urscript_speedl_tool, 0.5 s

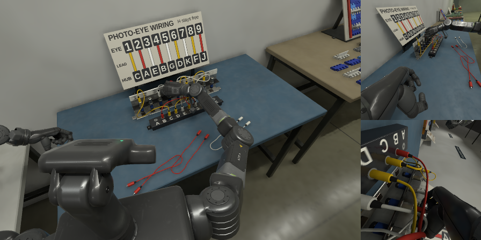R -109 659 841, -31 39 87, -95 -13 -28, 1, tips 15 34 106, 18 56 108, 7 45 62, -10 43 55, -22 42 51. L -496 623 435, 44 88 -18, -39 0 -92, 8, tips 17 -30 106, 18 -64 108, 6 -43 74, -10 -40 66, -21 -40 59. Base. Camera 785, -4 74 67, 100 6 0

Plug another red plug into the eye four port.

speedl(in_tool([-0.008, 0.002, -0.002, 0.02, 0.00, -0.04]), a=5) # right
rq_move(255) # right
set_thumb([0.002, 0.005, -0.005]) # right
set_index([0.002, -0.005, -0.005]) # right
set_middle([0.000, 0.000, 0.000]) # right
set_ring([0.000, 0.000, 0.000]) # right
set_little([0.000, 0.000, 0.000]) # right
speedl(in_tool([0.000, 0.000, 0.000, 0.00, 0.00, 0.00]), a=5) # left
rq_move(232) # left
set_thumb([0.000, 0.000, 0.000]) # left
set_index([0.000, 0.000, 0.000]) # left
set_middle([0.000, 0.000, 0.000]) # left
set_ring([0.000, 0.000, 0.000]) # left
set_little([0.000, 0.000, 0.000]) # left
set_base([0.000, 0.000, 0.000])
